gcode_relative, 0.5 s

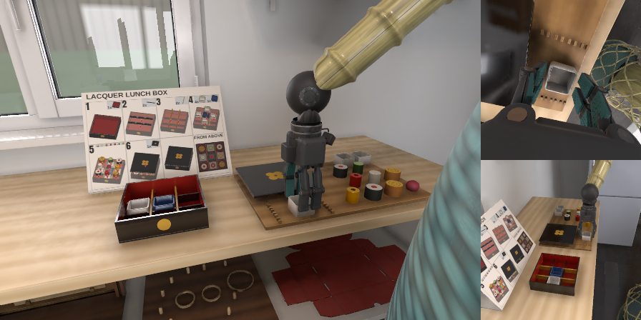R 557 38 52, 0 0 -100, -99 -14 0, 59. Base. Camera 29 233 356, 93 -10 -36, -11 -99 -3

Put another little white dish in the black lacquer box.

G91 G1 X0.3 Y-0.4 Z0.5 A0.0 B0.0 C0.0 S43.6
